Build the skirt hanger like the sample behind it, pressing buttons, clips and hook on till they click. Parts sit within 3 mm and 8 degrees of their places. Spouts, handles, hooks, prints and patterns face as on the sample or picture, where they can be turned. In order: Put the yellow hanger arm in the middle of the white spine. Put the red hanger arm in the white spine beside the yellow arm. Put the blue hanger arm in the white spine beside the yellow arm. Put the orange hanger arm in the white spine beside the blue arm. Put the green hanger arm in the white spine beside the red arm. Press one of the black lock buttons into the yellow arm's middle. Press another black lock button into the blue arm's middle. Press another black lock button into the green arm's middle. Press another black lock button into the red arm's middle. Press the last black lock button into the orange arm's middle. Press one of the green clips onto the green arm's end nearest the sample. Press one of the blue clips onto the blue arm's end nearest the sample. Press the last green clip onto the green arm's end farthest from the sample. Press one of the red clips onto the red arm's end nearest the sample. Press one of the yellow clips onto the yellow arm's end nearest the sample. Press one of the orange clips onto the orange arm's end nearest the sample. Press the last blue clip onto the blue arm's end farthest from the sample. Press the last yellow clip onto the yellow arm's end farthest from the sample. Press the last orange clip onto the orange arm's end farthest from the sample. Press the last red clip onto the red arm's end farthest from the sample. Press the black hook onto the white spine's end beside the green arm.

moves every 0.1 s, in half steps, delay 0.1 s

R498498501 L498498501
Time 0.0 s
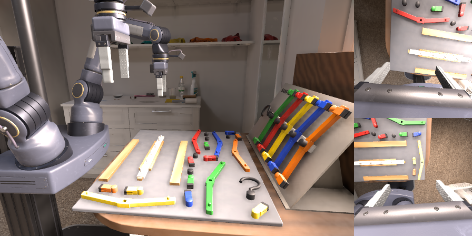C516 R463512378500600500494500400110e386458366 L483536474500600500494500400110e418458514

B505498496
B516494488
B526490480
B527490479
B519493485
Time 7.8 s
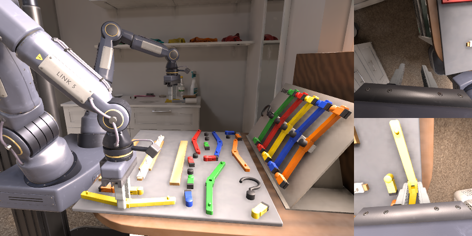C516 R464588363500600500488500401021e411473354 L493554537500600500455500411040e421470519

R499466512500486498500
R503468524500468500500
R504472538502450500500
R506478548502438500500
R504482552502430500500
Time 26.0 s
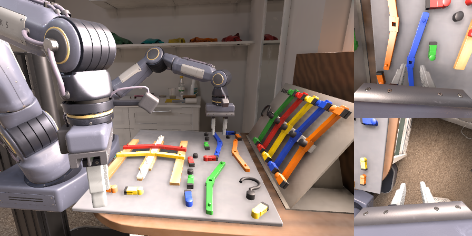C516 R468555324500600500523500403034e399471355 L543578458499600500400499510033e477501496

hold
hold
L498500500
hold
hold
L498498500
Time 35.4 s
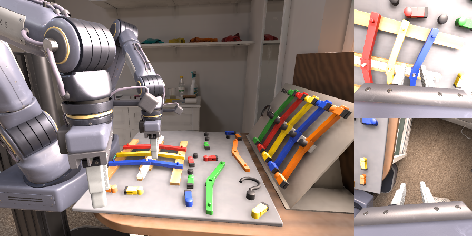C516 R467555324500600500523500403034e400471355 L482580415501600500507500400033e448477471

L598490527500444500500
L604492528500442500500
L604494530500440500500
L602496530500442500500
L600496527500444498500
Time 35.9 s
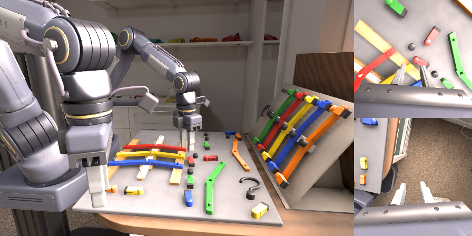C516 R467555324500600500523500403034e399471355 L510577422500600500558500419033e457484468

L602496528500442498500
L600498529498442500500
L600500529498444500500
L598502527500446498500
L581502521500456498500
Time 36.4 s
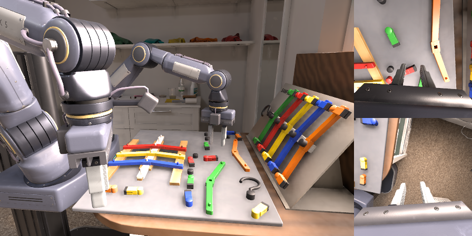C516 R467555324500600500523500403034e399471355 L538577429500600500592500460033e470499464

L560502515500466498500
L540502511500478498500
L521502508500488498500
L509500505500494500500
hold
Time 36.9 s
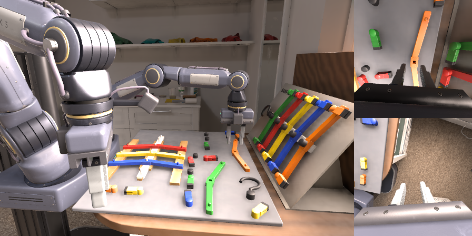C516 R467555324500600500523500403034e399471355 L553578433500600500599500488033e480517462

hold
hold
L500516502
L500532502
L500538502
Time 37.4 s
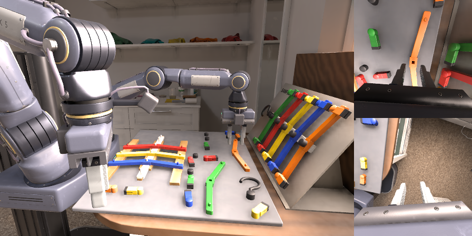C516 R467555324500600500523500403034e399471355 L553580433500600500599500489033e480519462

L498536502
L498528502
L496520502498500498466
hold
L498500500
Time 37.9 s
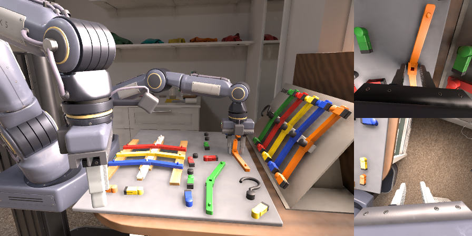C516 R467555324500600500523500403034e399471355 L554589433500600500599500489033e481520462

hold
hold
hold
L498496504
L498484502
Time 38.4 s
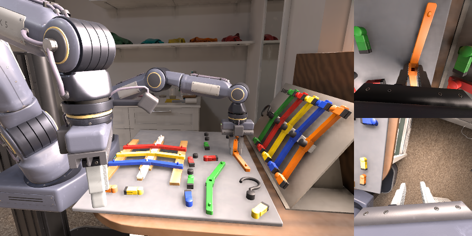C516 R467555324500600500523500403034e399471355 L554589433500600500599500489020e481520462

L494472501500502500500
L477464493502512500500
L458462485502522500500
L430464472502536500500
L407470463502548500500
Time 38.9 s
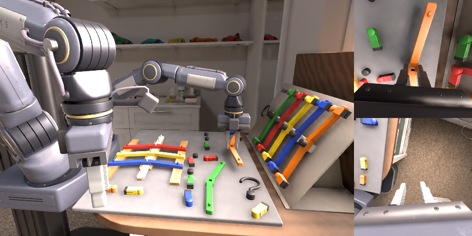C516 R467555324500600500523500403034e399471355 L548581430500600501597500477020e478512461

L396478458502554502500
L392482454502558502500
L392488454504558502500
L392490454504558502500e456456501
L388492453502560504500
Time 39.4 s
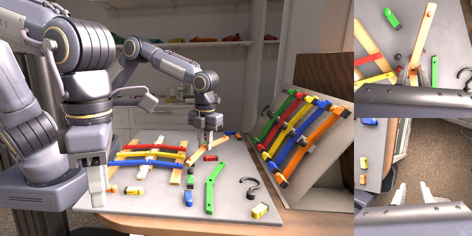C516 R467555324500600500523500403034e399471355 L520577418501600503573501431020e462491461

L390492453502558504500
L388496453502558504500
L388498453504558504500
L394500456504556504500
L396504456502556504500
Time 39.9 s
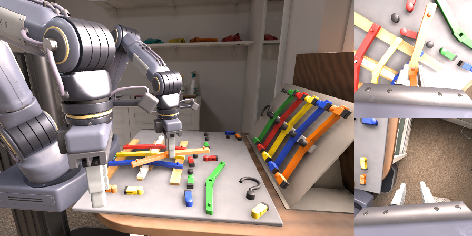C516 R467555324500600500523500403034e399471355 L490576404501600506525506403020e451483460

L413506464502546504500
L430506472502536504500
L452510482500524504500
L473510489500514502500
L487506495
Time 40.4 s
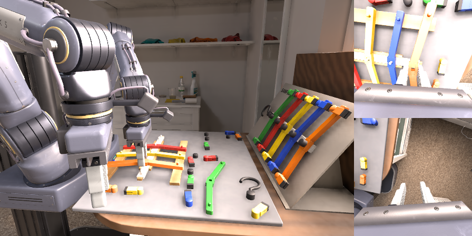C516 R467555324500600500523500403034e400471355 L472578396501600508491508401020e445481455

L496500500500502500500
hold
hold
L498500502
L496504502498500500500
L496508502
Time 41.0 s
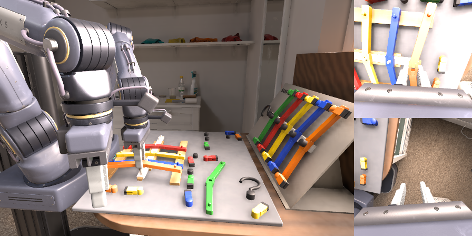C516 R467555324500600500523500403034e400471355 L470579396501600508488508401020e445481455

L496510502
L498510502
L498510502
L498510500
L496510500
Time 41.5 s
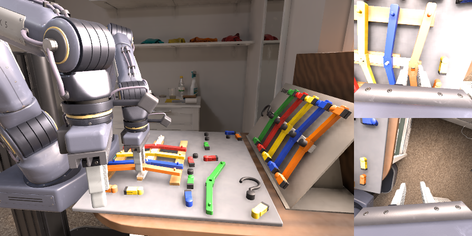C516 R467555324500600500523500403034e400471355 L470582396500600507488507401020e445482454

L496508500
L496508498
L496508498
L498506498
L500502498
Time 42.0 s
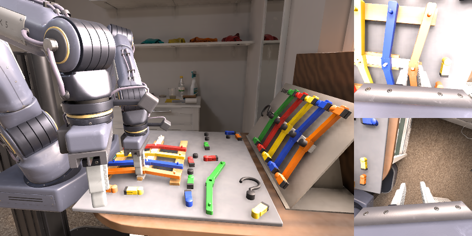C516 R467555324500600500523500403034e400471355 L469585396501600508488508401020e446483453

L504502498
hold
hold
L498500498496502500500
L498502498492502501500
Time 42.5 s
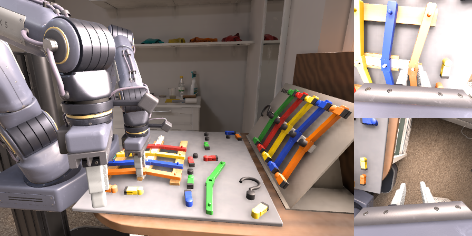C516 R467555324500600500523500403034e400471355 L470585396500600508488508401020e446484452

L498504498488500501500
L498504500488500499500
L496504500492500499500
L496502500496500500500
L498500500
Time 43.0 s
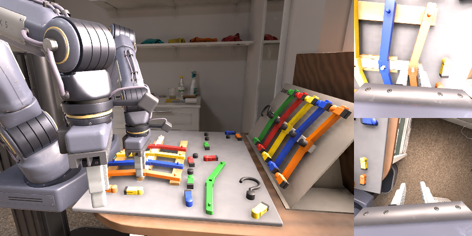C516 R467555324500600500523500403034e400471355 L470586396500600500487500401020e447482455

hold
hold
L498498502500500500500
hold
hold
hold
L498498502500500500513
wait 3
L498496502
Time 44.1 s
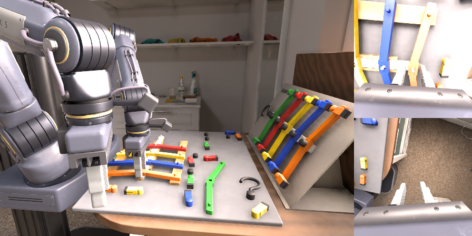C516 R467555324500600500523500403034e400471355 L470586396500600500487500401033e447482456

L498482500
L504470500498496500500
L522468497498482500500
L543474493500466500500
L565480488502452500500
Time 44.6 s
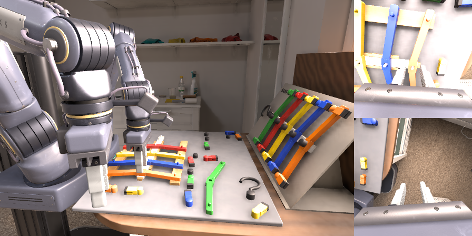C516 R467554324500600500523500403034e400471355 L472581395500600499493499400033e447481457

L581484484500440500500
L589488486500434500500
L593490485500430500500
L593494483500430498500
L593496483500432498500
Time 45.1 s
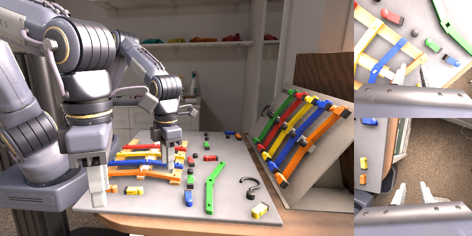C516 R467555324500600500523500403034e399471355 L494577391499600500547501412033e452489450

L591498483500432498500
L585500484500436498500
L571502486500446498500
L555502489498458498500
L538502494498472498500
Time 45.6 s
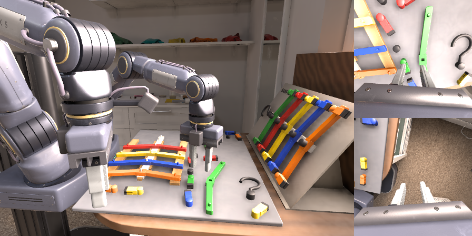C516 R467555324500600500523500403034e399471355 L517578386499600501589501454033e461507440

L522504497500484498500
L508502501
hold
hold
hold
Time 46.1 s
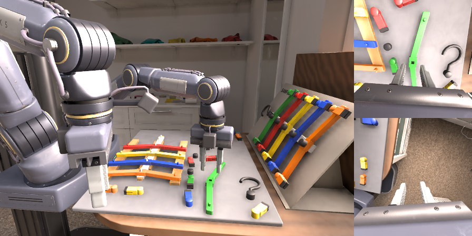C516 R467555324500600500523500403034e399471355 L523579385500600500594500467033e465515438

L498514502
L498532502
L498538502500498500500
L498534502
L496528502
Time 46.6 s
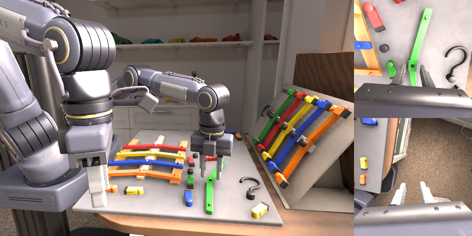C516 R467555324500600500523500403034e399471355 L523585385500600500595500467033e465516438

L496520502500500500466
L498508502
hold
hold
hold
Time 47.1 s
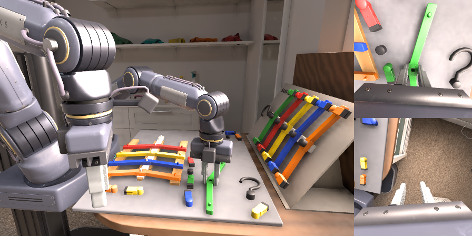C516 R467555324500600500523500403034e399471355 L523589385500600500595500468021e465518437

hold
L498494502
L498484502
L496472504498502500500
L488464520500510500500
L477462541502518500500
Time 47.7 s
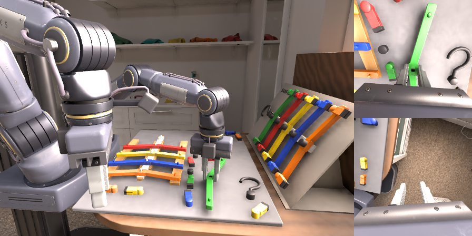C516 R467555324500600500523500403034e399471355 L522585386500600500594500466020e465516438

L463464565502530500500
L451472584502542500500
L443478597502548502500
L439484602504550502500
L438488606504550502500
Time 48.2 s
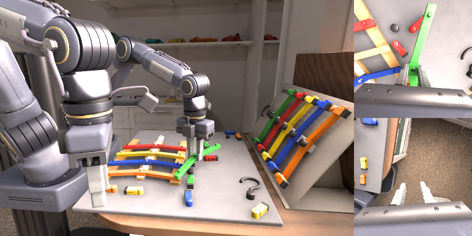C516 R467555324500600500523500403034e399471355 L511578406501600501577500436020e458492452

L438490606504550504500e472442588
L440492604504550504500
L442494605504550504500
L442496604504550504500
L440500606504550504500
